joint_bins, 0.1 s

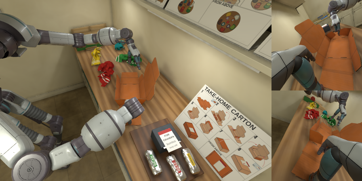R joints 80 38 -55 84 92 -76 -55, 755 -138 883, 0 1 -100, 2 100 1, 51, tips 21 9 153, 21 105 155, 8 55 93. L joints 72 47 -34 82 88 -72 -36, 809 312 955, 2 -15 -99, -59 80 -13, 75, tips 22 7 153, 21 -123 155, 9 -54 93. Torso joints 462. Base. Camera 748 -695 1659, 5 71 -70, 100 -6 2

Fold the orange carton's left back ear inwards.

128 128 128 128 128 128 128 106 128 128 128 128 129 128 128 128 128 134 122 128 114 131 122 115 162 128 128 128 128 128 128 128 128 128 128 128 128 128
